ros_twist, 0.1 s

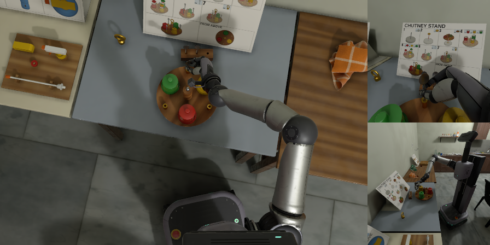R 657 -39 122, 40 61 -68, 84 -55 1, 0, tips 13 31 104, 14 46 106, 6 37 56, -8 35 49. Base. Camera 210 71 1411, 19 -4 -98, -21 -98 0

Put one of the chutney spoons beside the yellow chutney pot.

twist: {linear: {x: 0.000, y: -0.002, z: -0.031}, angular: {x: 0.00, y: 0.00, z: 0.00}}
gripper: {position: 0.000}
thumb: {thumb_x: -0.005, thumb_y: -0.021, thumb_z: 0.010}
index: {index_x: -0.009, index_y: 0.031, index_z: 0.012}
middle: {middle_x: 0.000, middle_y: 0.000, middle_z: 0.000}
ring: {ring_x: 0.000, ring_y: 0.010, ring_z: 0.001}
cmd_vel: {linear: {x: 0.000, y: 0.000}, angular: {z: 0.00}}
